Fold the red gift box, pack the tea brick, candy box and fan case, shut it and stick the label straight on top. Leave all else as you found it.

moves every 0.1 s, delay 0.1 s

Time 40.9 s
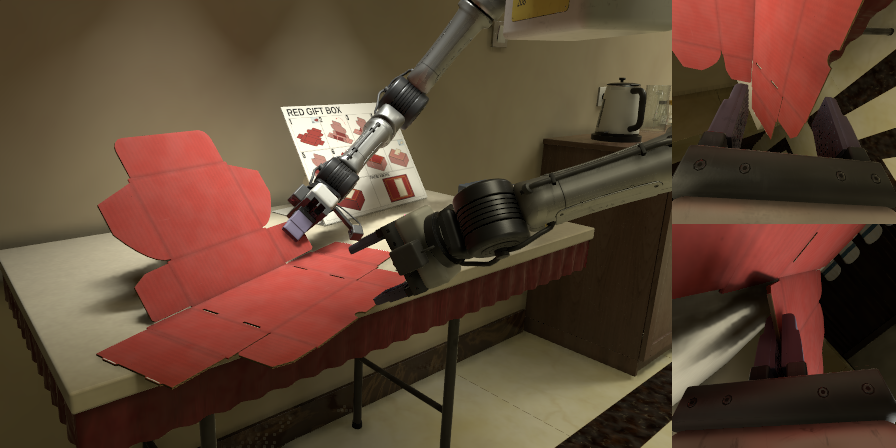C515 R479573498451546425547441434003e542515594 L513563425427553544545585473064e620503397

R497501500499507482500
R497501500500507482500
R496501501500507482500e479481496
R497502500500506482500
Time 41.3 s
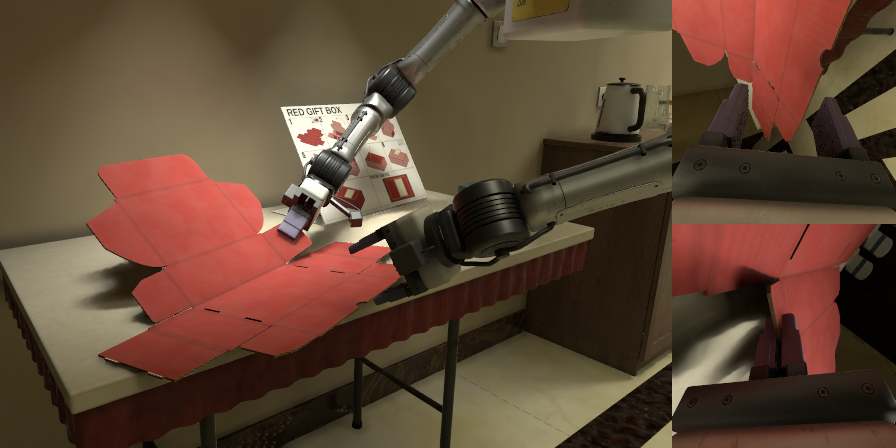C515 R477573498458558430519430431003e532506593 L513563425427553544545585473064e620503397

R497502500500505482500
R497502500501505482500
R498501500501503489500
R499501500501501496500
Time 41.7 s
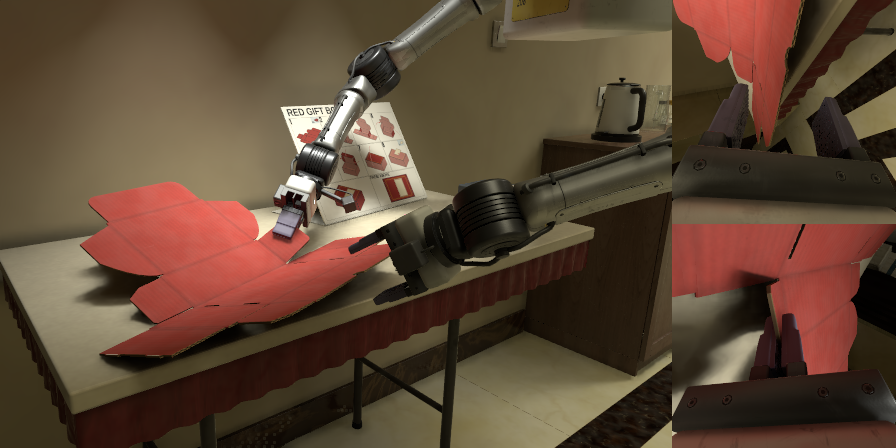C515 R476573499467566433498428430003e522496589 L513563425427553544545585473064e620503397

hold
hold
L487500508502500503500
L474500515504500506500
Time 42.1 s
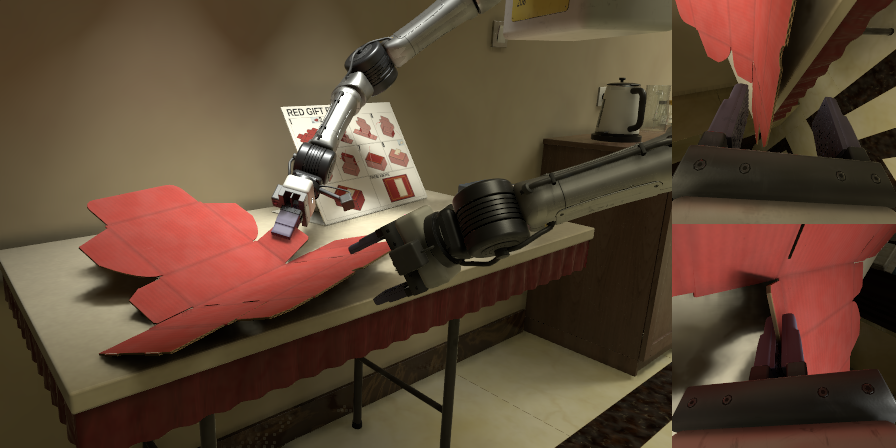C515 R476574498468567433497428430003e522495588 L511563426427552544544586473064e619505399

L469504519503500505500
L473508516501500502500e476515517
L477512514e477511515
L480512512e479510515
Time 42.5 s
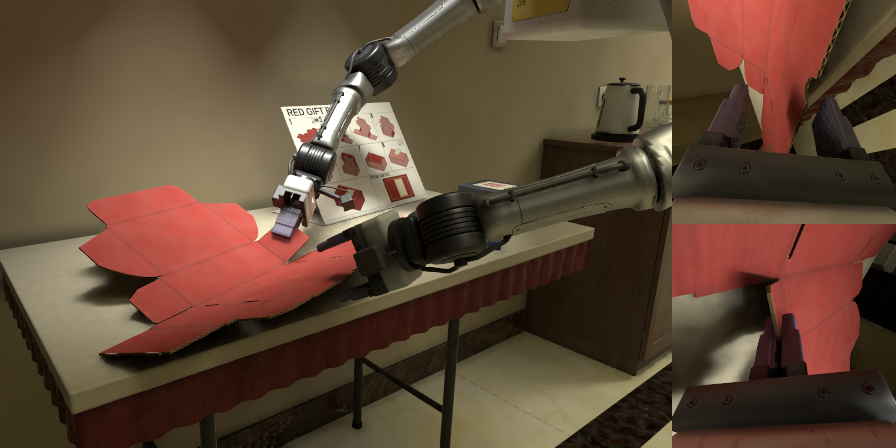C515 R476574498468566433497428430003e522495588 L499566433424547546540588476064e609512407

L488508508e487506510
L496503503e495502503
L501501499500500500500e500500499
L501500500
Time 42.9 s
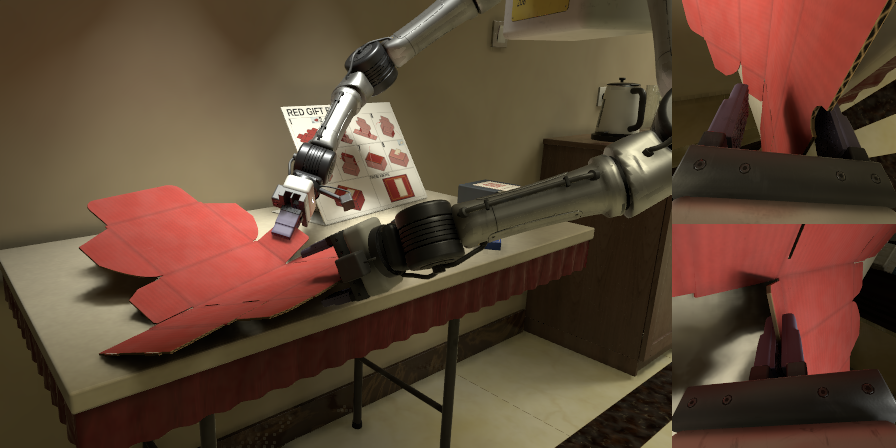C515 R476574499468567433497428430003e522495588 L496568435424547546540588476064e606514410

hold
L500500500500500500460
L500500500500500500460
L500500500500500500460
hold
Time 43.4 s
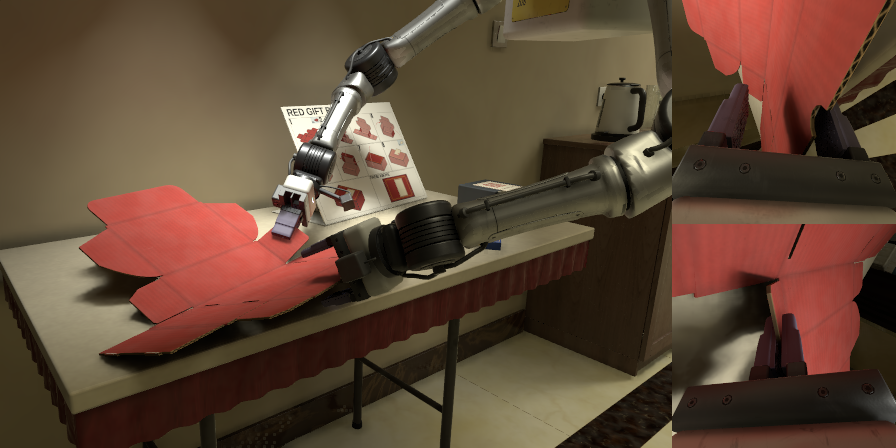C515 R476574499468566433497428430003e522495588 L496568435424547546540588476056e606514410

L501500500500500500460
L501500500500500500460
L500500500500500500462
L500500500
